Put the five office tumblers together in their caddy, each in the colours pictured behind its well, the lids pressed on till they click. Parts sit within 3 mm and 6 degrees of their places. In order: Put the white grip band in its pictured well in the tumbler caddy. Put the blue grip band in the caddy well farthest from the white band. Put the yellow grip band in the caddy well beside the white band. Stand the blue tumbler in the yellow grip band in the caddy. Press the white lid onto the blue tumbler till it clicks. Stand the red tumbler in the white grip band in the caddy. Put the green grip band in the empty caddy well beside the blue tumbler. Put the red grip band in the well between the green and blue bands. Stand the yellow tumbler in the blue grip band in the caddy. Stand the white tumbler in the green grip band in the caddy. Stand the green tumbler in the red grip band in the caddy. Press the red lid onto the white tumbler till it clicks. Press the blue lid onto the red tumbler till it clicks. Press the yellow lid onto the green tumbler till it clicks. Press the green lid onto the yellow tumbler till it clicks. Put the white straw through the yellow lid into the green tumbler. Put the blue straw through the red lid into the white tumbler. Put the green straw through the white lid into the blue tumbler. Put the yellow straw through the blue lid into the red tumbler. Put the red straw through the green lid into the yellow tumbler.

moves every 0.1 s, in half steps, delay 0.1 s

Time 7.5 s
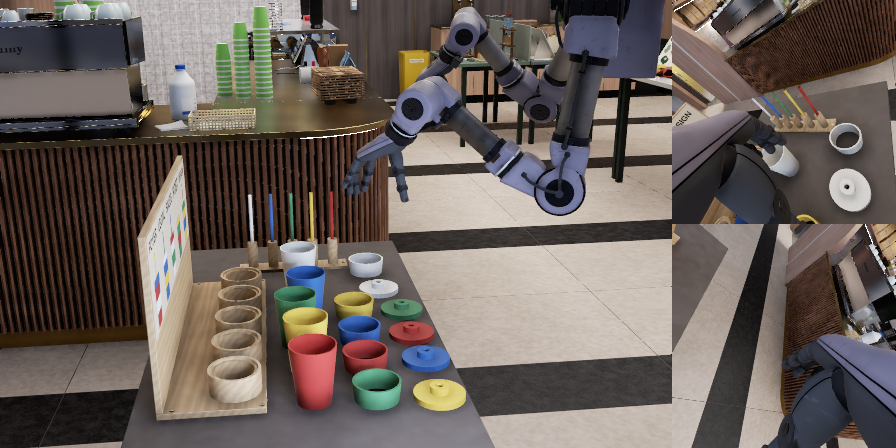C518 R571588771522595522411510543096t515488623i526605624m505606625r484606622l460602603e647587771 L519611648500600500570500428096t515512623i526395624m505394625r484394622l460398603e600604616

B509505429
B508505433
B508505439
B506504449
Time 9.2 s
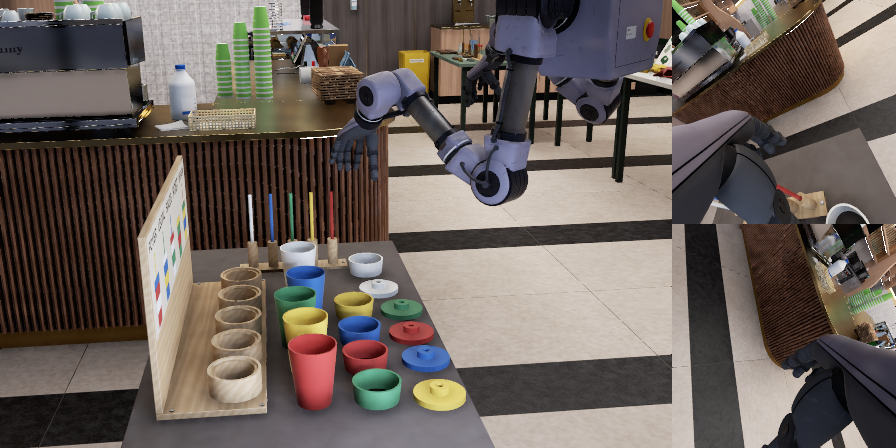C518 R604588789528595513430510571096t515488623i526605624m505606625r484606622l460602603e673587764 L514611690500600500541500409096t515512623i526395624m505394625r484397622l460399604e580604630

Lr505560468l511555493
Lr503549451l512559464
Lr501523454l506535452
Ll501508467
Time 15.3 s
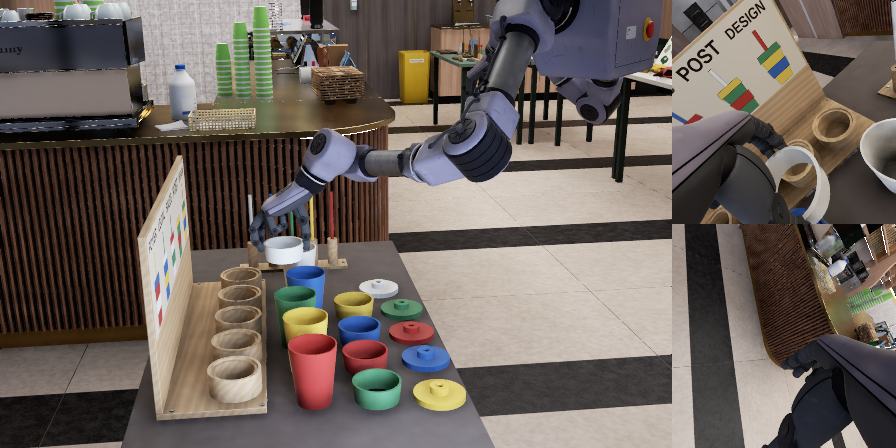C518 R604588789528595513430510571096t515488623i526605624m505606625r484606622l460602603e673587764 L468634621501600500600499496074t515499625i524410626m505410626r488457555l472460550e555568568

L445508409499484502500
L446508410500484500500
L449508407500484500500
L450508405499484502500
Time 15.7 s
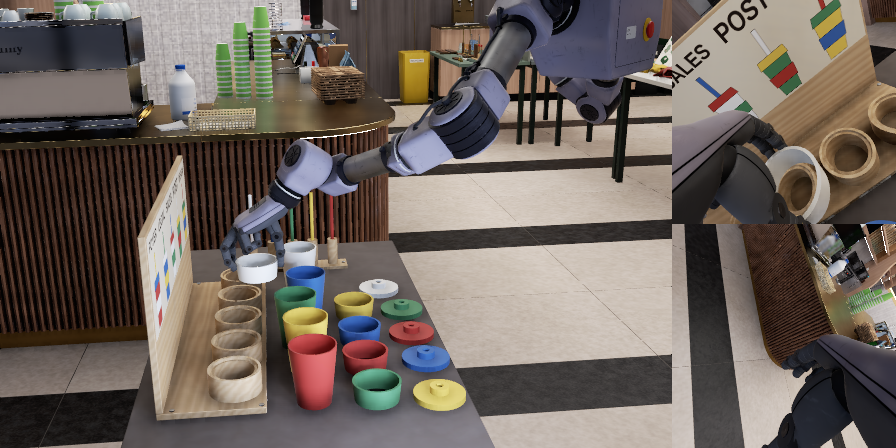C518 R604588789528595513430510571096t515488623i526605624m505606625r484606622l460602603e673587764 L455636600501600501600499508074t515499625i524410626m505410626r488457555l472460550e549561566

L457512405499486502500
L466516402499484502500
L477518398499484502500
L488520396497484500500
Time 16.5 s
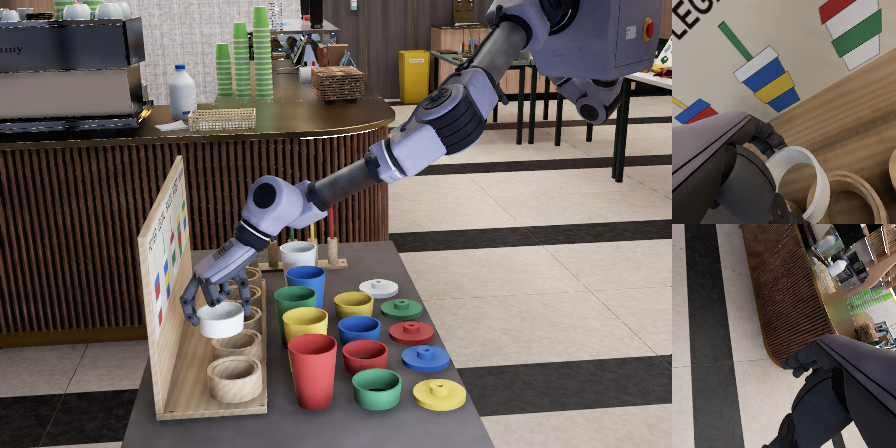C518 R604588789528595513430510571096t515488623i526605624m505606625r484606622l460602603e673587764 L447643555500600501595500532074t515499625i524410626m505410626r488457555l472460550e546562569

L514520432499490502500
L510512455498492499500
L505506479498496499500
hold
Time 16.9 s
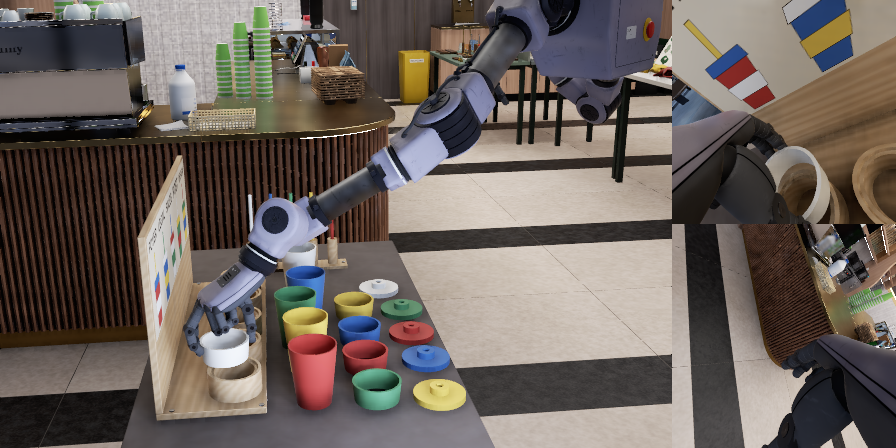C518 R604588789528595513430510571096t515488623i526605624m505606625r484606622l460602603e673587764 L450647542500600500592500539074t515499625i524410626m505410626r488457555l472460550e544564571

hold
hold
L496510499
L494520498t501491500i500505500m500504499
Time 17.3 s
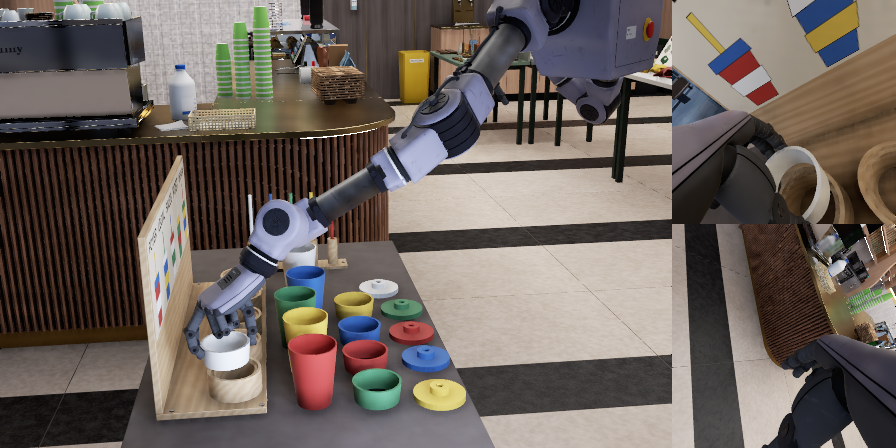C518 R604588789528595513430510571096t515488623i526605624m505606625r484606622l460602603e673587764 L450648541500600500592500539074t515499625i524410626m505410626r488457555l472460550e544565573

L494524501t500497500i500502500m500501500
L497520500t500501500i500499500m500499500
L500510500
Li500499500m500499500
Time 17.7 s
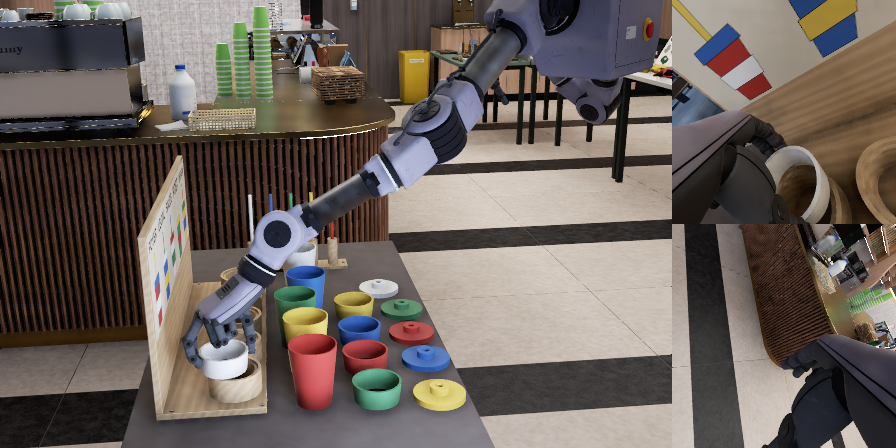C518 R604588789528595514430510571096t515488623i526605624m505606625r484606622l460602603e673587764 L449652541500600500592500539076t515500624i525409625m505409625r488457555l472460550e540568579

Lt500501500i500499500m500499500
L500502500t500503500i500497500m500497500
Lt500507500i501492500m500491500r500501503l500501503
Lr500501505l501502505
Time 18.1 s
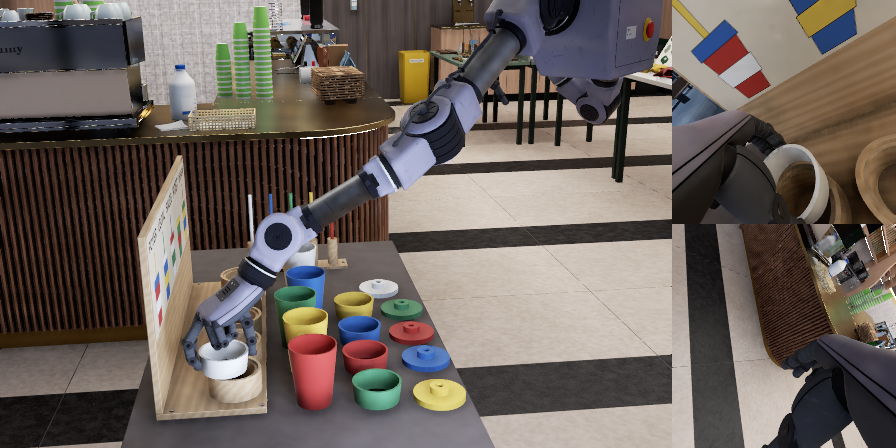C518 R604588789528595513430510571096t515488623i526605624m505606625r484606622l460602603e673587764 L449652541500600500592500539085t515504625i525404626m505405626r488458556l472460551e540568580

Lt500503500r500500506l501503506
Li500499500r500501506l500501505
Li500501500r500502506l500500504
L503496500t500497500i500504500m500504500
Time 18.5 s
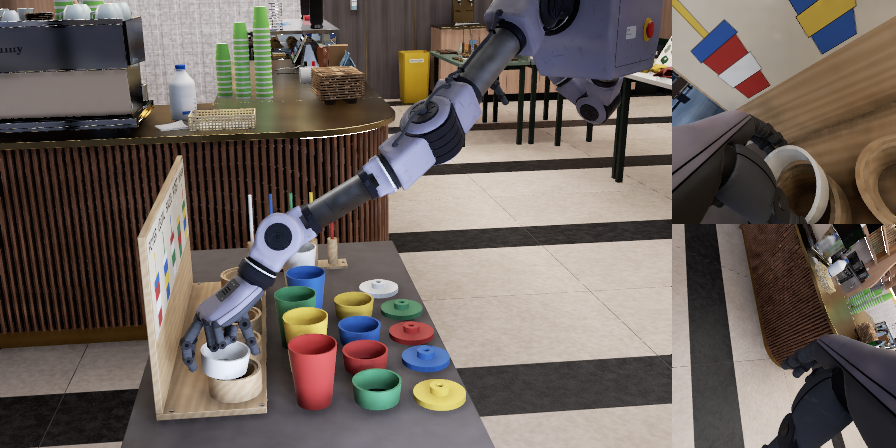C518 R604588789528595513430510571096t515488623i526605624m505606625r484606622l460602603e673587764 L449652541500600500592500539092t515507624i525400625m505400625r489460564l473462558e540568580

L506492502t500494500i499508500m500507500
L506494502t500491500i499509500m500510500
Lt500490500i500505500m500510500
Lt500494500i500501500m500505500
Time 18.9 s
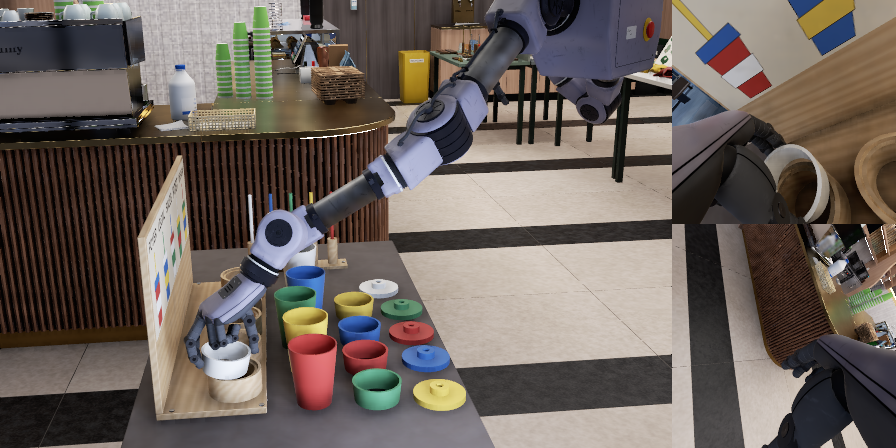C518 R604588789528595513431510571096t515488623i526605624m505606625r484606622l460602603e673587764 L451651542500600500592500539076t515500624i525408625m505409625r489460566l473462559e543568576

Lt500499500i500502500m500501500
Lt500495501i500505501m500502500r500499499l500500499
L500490500t501490501i500507500m500505499r500500497l500500497
L503478500t501488501
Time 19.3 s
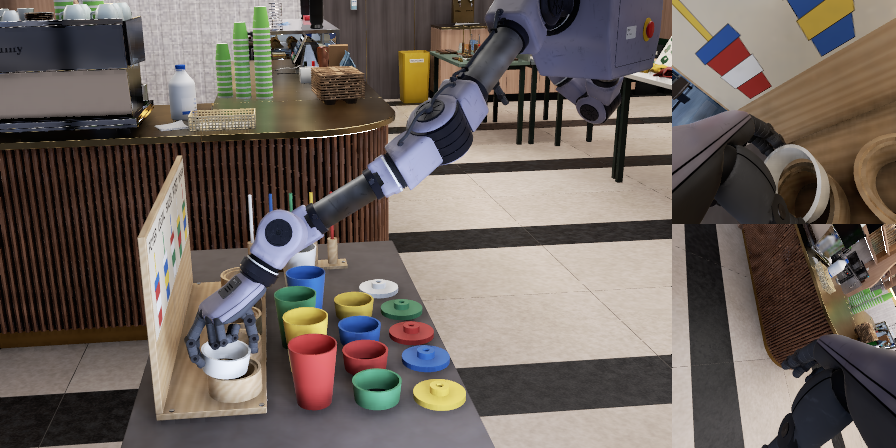C518 R604588789528595513430510571096t515488623i526605624m505606625r484606622l460602603e673587764 L450651542500600500592500539075t515500625i524409626m505409625r489460565l473462558e543567575

L511476498m500505499r500500497l500500498
L520482500t501488501m500505500r500500497l500500498
L519492504r500500497l500500498
L510498503i500506501r500500497l500500498
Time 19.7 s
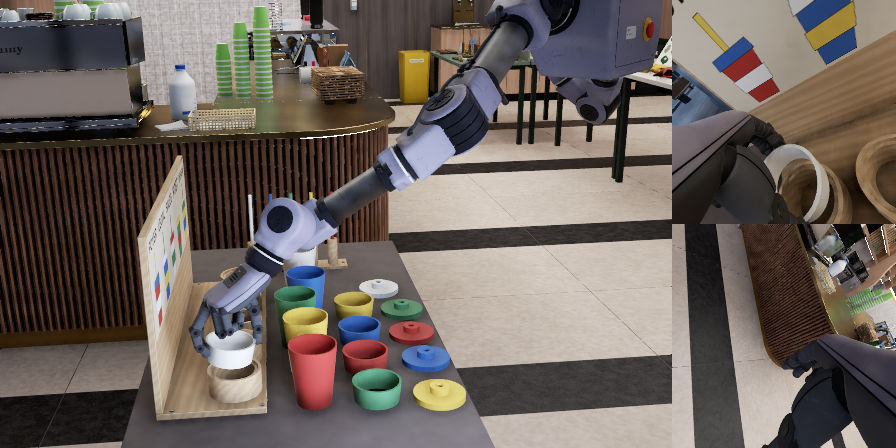C518 R604588789528595513430511571096t515488623i526605624m505606625r484606622l460602603e673587764 L454647542500600500592500539075t515499625i525409625m505410625r489460561l473462555e548561566

hold
Lr500499497l500499498
hold
L498502499500500497500
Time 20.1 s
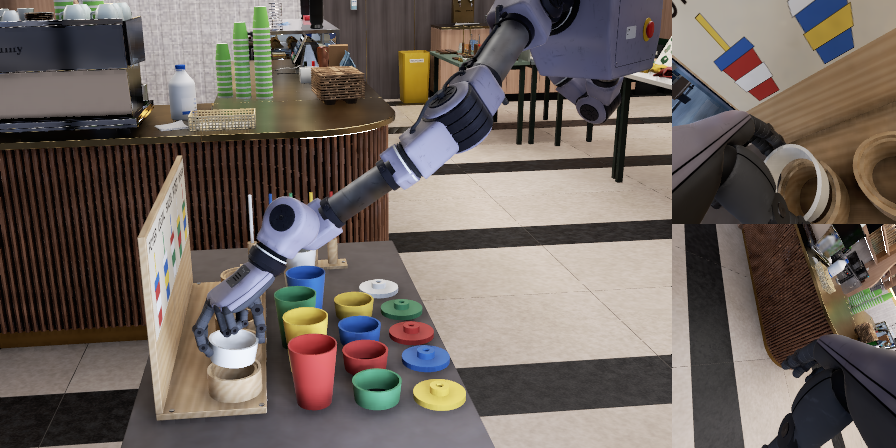C518 R604588789528595513431510571096t515488623i526605624m505606625r484606622l460602603e673587764 L454647542500600500592500539074t515499625i525409626m505409625r488459557l473461553e548561566

L497508498500500493500i500507500r500499499l500499498
L493514495499498487500
L494518498499500484500r500499499
L496520502500500486500t500495500i500503500m500503500l500500501
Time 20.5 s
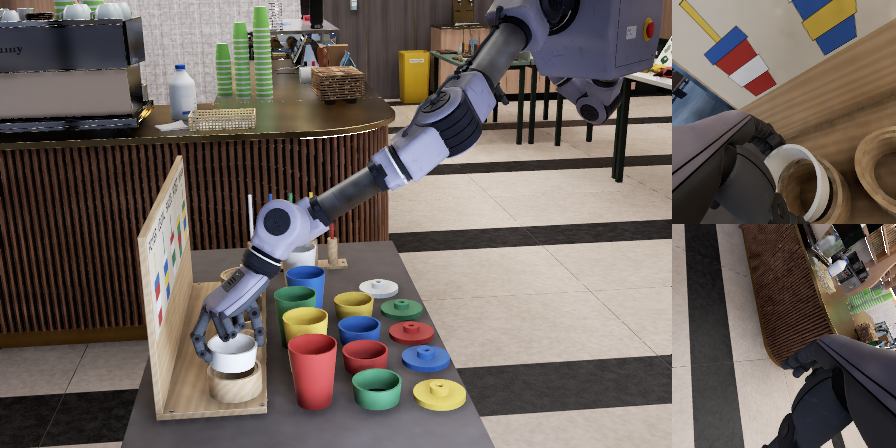C518 R604588789528595514430510571096t515488623i526605624m505606625r484606622l460602603e673587764 L453649541508600500592492539074t515499625i525409625m505410625r488458556l472460551e543565573

L499522502501500491500t501500500i500500501m500499500r500501501
L500516503t500501500i500499500r500501501
Li500499500m500499500
Lt500501500i500499500m500499500
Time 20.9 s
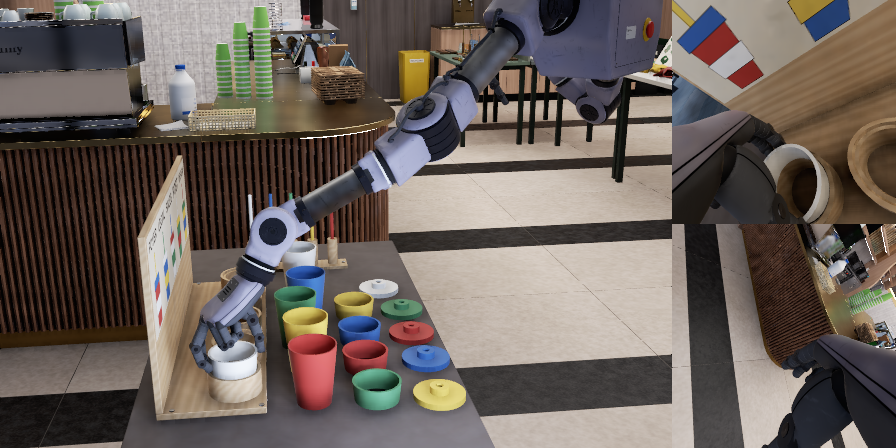C518 R604588789528595513430510571096t515488623i526605624m505606625r484606622l460602603e673587764 L453653542512599501591488539078t515501624i525408625m505408625r488459557l472460552e538567580

Li500498500m500498500
Lt500505500i501495500m500494500r500500501l500501501
Lt500507500i501493500m500492500r500501505l500501504
Lt500505500r500501506l500501505
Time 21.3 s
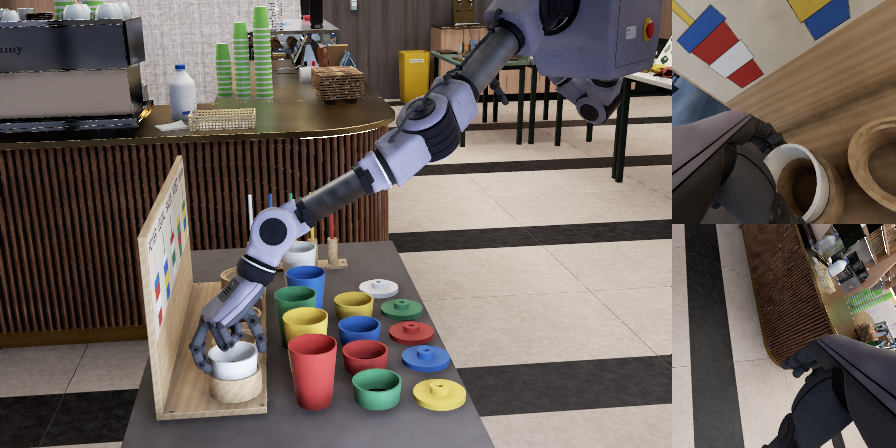C518 R604588789528595513430510571096t515488623i526605624m505606625r484606622l460602603e673587764 L453653542512599500591489539089t515506625i525402626m505402625r488459559l473461553e538567580

Lt500501500r500501506l500501505
L498496499r500500504
L498482499r500500503l500500502
L495470507500498500500l500500501
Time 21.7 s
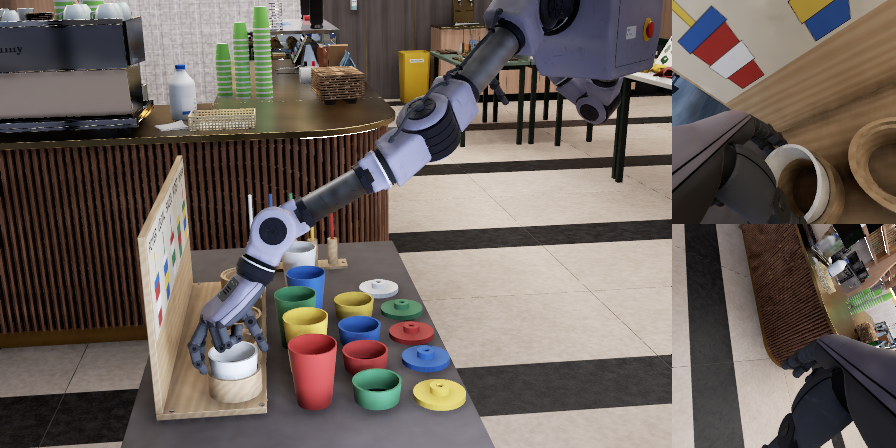C518 R604588789528595513430510571096t515488623i526605624m505606625r484606622l460602603e673587764 L453651542512599500591489539092t515507625i525400626m505400625r489460565l473462558e539566578

L487474525499492502500
L478482548499484504500
L479484578500476507500
L487482594499472509500
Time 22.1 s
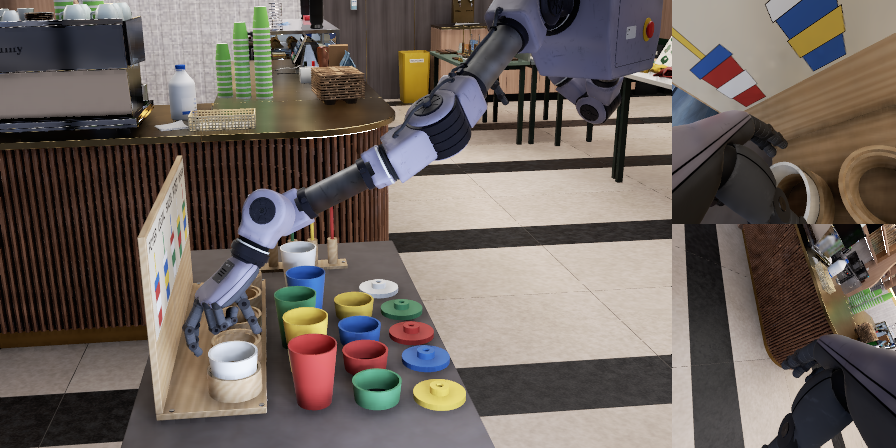C518 R604588789528595513431510571096t515488623i526605624m505606625r484606622l460602603e673587764 L449646552509600501587492549092t515507625i525400626m505400625r489460566l473462559e543566574

L512474597499476509500
L537466593500484507500
L554462585500488503500
L562464579502488501500
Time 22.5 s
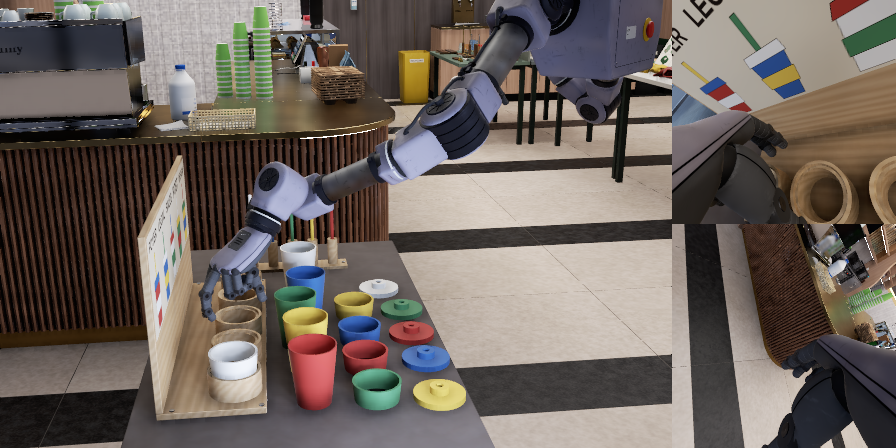C518 R604588789528595513430511571096t515488623i526605624m505606625r484606622l460602603e673587764 L455639572503600500579498561092t515507625i525400626m505400625r489460566l473462559e549561566

L568462580500488503500
L568462578500488503500
L568462578502488501500
L569462579502488501500
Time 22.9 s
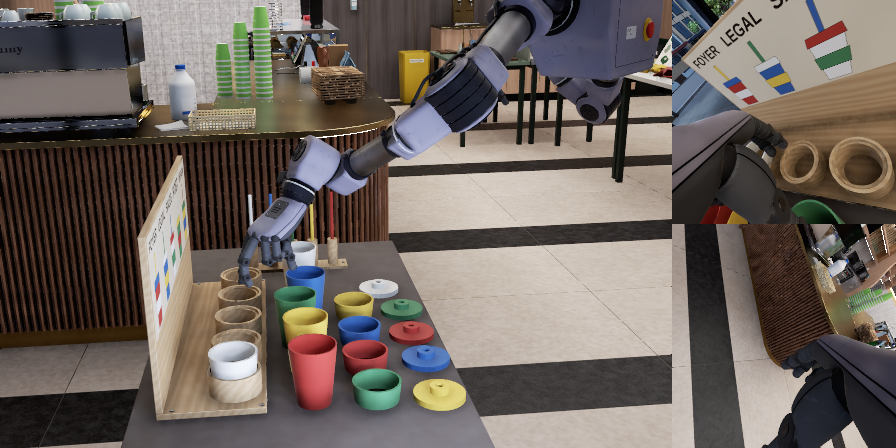C518 R604588789528595513431511571096t515488623i526605624m505606625r484606622l460602603e673587764 L470630590499600500573501568092t515507625i525400626m505400625r489460566l473462559e547547559

L573470574500488500500
L580480567500490500500
L585506546501492498500
L582532516
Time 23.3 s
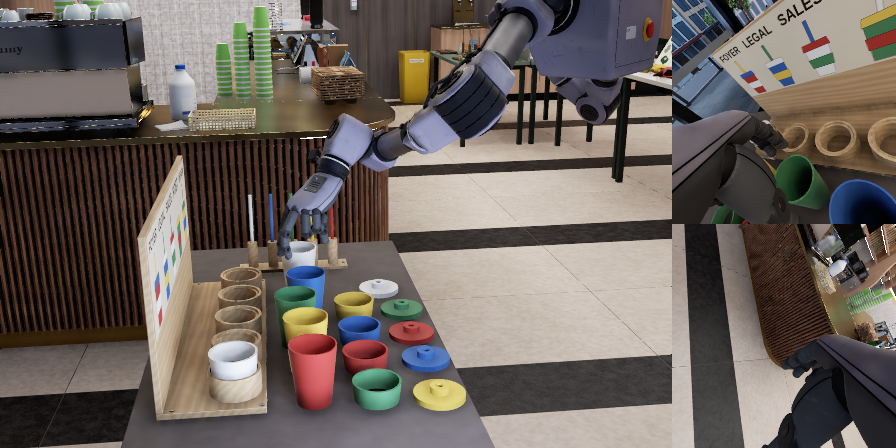C518 R604588789528595514431510571096t515488623i526605624m505606625r484606622l460602603e673587764 L487626603498600500567502574092t515507625i525400626m505400625r489460566l473462559e556558560

L573556488500502497500
L566574466500506497500
L556580452501506498500
L546574452501506498500
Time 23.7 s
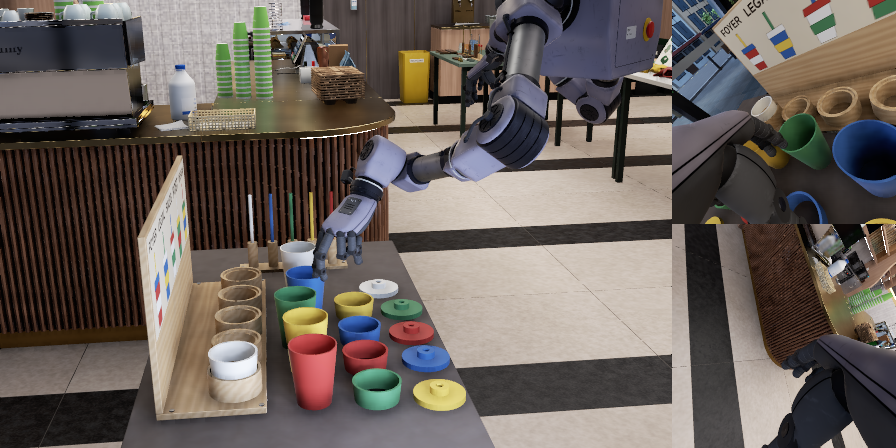C518 R604588789528595513430510571096t515488623i526605624m505606625r484606622l460602603e673587764 L502641598499600500570501572092t515507624i525400626m505400625r489460566l473462559e573566559

L534556463501504498500
L523534477501502498500
L510516490
L502504497
